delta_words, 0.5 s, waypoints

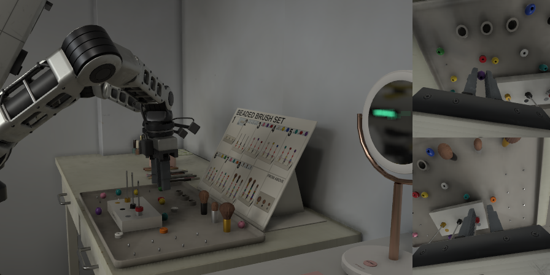R -106 280 1048, 4 100 2, 40 0 -91, 26. L -151 323 1264, 1 100 0, 7 0 -100, 17. Base. Camera 1147, 0 16 99, 100 0 0

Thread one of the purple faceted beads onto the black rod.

R right 118 up 9 near 7 tipaway 1 tipright 3 L left 20 up 55 near 76 tipaway 0 close 6 B500500500
